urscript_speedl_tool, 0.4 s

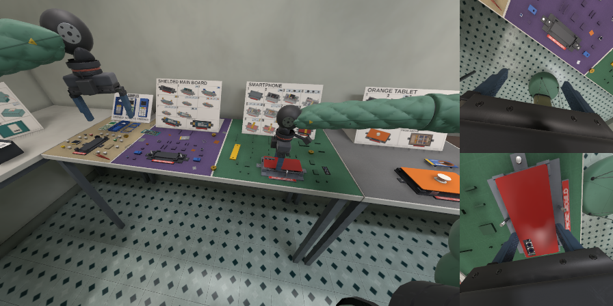R 213 445 512, 0 100 0, -18 0 -98, 75. L -386 209 464, 0 100 0, 98 0 17, 110. Base. Camera 487, 0 62 79, 100 0 0

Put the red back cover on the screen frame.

speedl(in_tool([-0.003, 0.000, 0.005, 0.00, 0.00, 0.00]), a=5) # right
rq_move(86) # right
speedl(in_tool([0.000, 0.000, 0.000, 0.00, 0.00, 0.00]), a=5) # left
rq_move(0) # left
set_base([0.000, 0.000, 0.000])
